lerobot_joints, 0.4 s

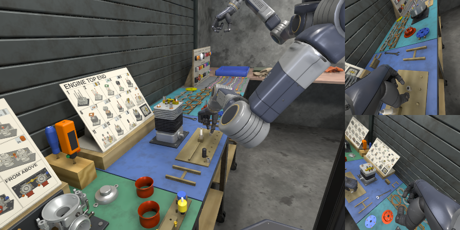R joints 74 87 -43 72 94 -102 -15, 458 -442 466, -6 17 -98, 94 34 0, 12, tips 17 28 106, 18 66 108, 7 44 74, -10 41 66, -21 39 59. L joints 13 38 -85 81 25 -51 23, 425 -107 40, 0 0 -100, -65 76 0, 13, tips 15 -27 124, 15 -66 125, 7 -44 74, -10 -40 66, -21 -39 60. Torso joints 675. Base. Camera 231 735 457, 39 -84 -37, -91 -41 -4
{"right_j1.pos": 73.5, "right_j2.pos": 87.0, "right_j3.pos": -42.6, "right_j4.pos": 71.8, "right_j5.pos": 94.0, "right_j6.pos": -102.3, "right_j7.pos": -15.4, "right_grip.pos": 13, "right_thumb_x.pos": 17.0, "right_thumb_y.pos": 27.5, "right_thumb_z.pos": 106.4, "right_index_x.pos": 17.9, "right_index_y.pos": 66.2, "right_index_z.pos": 108.3, "right_middle_x.pos": 6.5, "right_middle_y.pos": 43.7, "right_middle_z.pos": 74.2, "right_ring_x.pos": -9.5, "right_ring_y.pos": 40.7, "right_ring_z.pos": 65.7, "right_little_x.pos": -21.4, "right_little_y.pos": 39.0, "right_little_z.pos": 59.3, "left_j1.pos": 13.4, "left_j2.pos": 38.2, "left_j3.pos": -84.8, "left_j4.pos": 81.1, "left_j5.pos": 24.7, "left_j6.pos": -51.2, "left_j7.pos": 22.9, "left_grip.pos": 13, "left_thumb_x.pos": 15.0, "left_thumb_y.pos": -27.2, "left_thumb_z.pos": 124.4, "left_index_x.pos": 15.1, "left_index_y.pos": -66.3, "left_index_z.pos": 125.3, "left_middle_x.pos": 6.7, "left_middle_y.pos": -43.7, "left_middle_z.pos": 73.9, "left_ring_x.pos": -9.8, "left_ring_y.pos": -40.1, "left_ring_z.pos": 65.7, "left_little_x.pos": -21.4, "left_little_y.pos": -39.3, "left_little_z.pos": 59.6, "t1.pos": 674.5, "forward.pos": 0.0, "left.pos": 0.0, "turn_left.pos": 0.0}

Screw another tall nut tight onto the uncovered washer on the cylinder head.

{"right_j1.pos": 73.5, "right_j2.pos": 87.0, "right_j3.pos": -42.7, "right_j4.pos": 71.8, "right_j5.pos": 94.0, "right_j6.pos": -102.3, "right_j7.pos": -15.3, "right_grip.pos": 13, "right_thumb_x.pos": 17.6, "right_thumb_y.pos": 26.9, "right_thumb_z.pos": 106.8, "right_index_x.pos": 17.1, "right_index_y.pos": 67.0, "right_index_z.pos": 108.2, "right_middle_x.pos": 6.6, "right_middle_y.pos": 43.7, "right_middle_z.pos": 74.3, "right_ring_x.pos": -9.5, "right_ring_y.pos": 40.7, "right_ring_z.pos": 65.9, "right_little_x.pos": -21.3, "right_little_y.pos": 39.0, "right_little_z.pos": 59.4, "left_j1.pos": 10.9, "left_j2.pos": 35.4, "left_j3.pos": -82.9, "left_j4.pos": 78.9, "left_j5.pos": 17.8, "left_j6.pos": -51.3, "left_j7.pos": 29.6, "left_grip.pos": 13, "left_thumb_x.pos": 15.1, "left_thumb_y.pos": -27.2, "left_thumb_z.pos": 124.4, "left_index_x.pos": 15.0, "left_index_y.pos": -66.5, "left_index_z.pos": 125.3, "left_middle_x.pos": 6.6, "left_middle_y.pos": -43.6, "left_middle_z.pos": 73.9, "left_ring_x.pos": -9.8, "left_ring_y.pos": -40.2, "left_ring_z.pos": 65.3, "left_little_x.pos": -20.7, "left_little_y.pos": -39.2, "left_little_z.pos": 58.8, "t1.pos": 674.5, "forward.pos": -0.1, "left.pos": 0.0, "turn_left.pos": 0.0}
